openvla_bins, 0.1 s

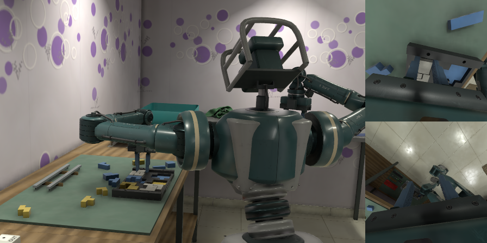R 440 24 1607, -3 99 16, 77 13 -63, 57. L -159 188 1606, -3 99 17, 99 6 -13, 28. Base. Camera 499, 3 -99 -17

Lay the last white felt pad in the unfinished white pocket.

128 128 128 128 128 128 133 128 128 128 128 128 128 91 128 128 128
